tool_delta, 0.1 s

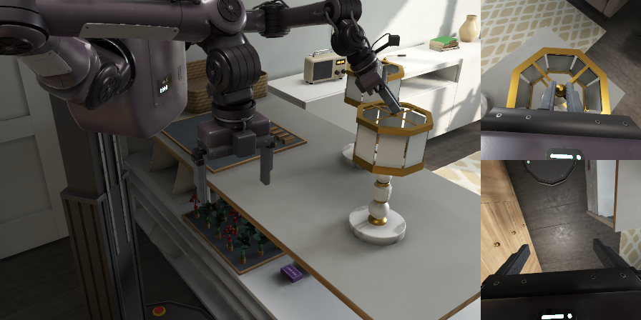R -13 433 703, 0 100 0, 88 0 47, 110. L 389 470 1139, 61 77 -18, -28 0 -96, 17. Base. Camera 1594, 0 48 88, 100 1 0

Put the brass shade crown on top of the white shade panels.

R500500500 L498500503500500500483 B500500500
